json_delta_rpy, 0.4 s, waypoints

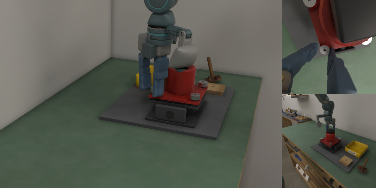R 607 184 88, 0 0 -100, -97 24 0, 34. Camera 40 1086 488, 53 -77 -36, -82 -58 4

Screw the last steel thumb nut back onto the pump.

{"arm": {"position": {"x": -2.1, "y": -7.7, "z": 0.3}, "rotation": {"roll": 0.0, "pitch": 0.0, "yaw": 31.7}, "grip": 0.01}}
